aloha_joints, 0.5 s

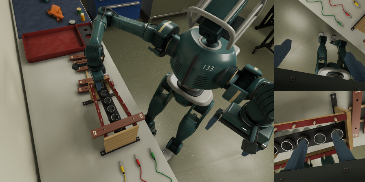R joints 103 71 -96 112 -84 94 66, 408 -335 271, 0 0 -100, -43 -90 0, 52. L joints 152 42 -122 89 -47 105 -140, 401 249 523, 0 0 -100, 0 -100 0, 110. Torso joints 435. Base. Camera 776 146 1029, -50 -32 -80, -65 76 10
[2.653, 0.727, -2.128, 1.554, -0.823, 1.834, -2.441, 1.00, 1.796, 1.237, -1.675, 1.948, -1.463, 1.642, 1.157, 0.48, 0.435, 0.000, 0.000, 0.000]

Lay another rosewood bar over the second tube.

[2.653, 0.727, -2.128, 1.555, -0.824, 1.834, -2.440, 1.00, 1.719, 1.627, -1.667, 1.950, -1.562, 1.623, 0.796, 0.48, 0.435, 0.000, 0.000, 0.000]
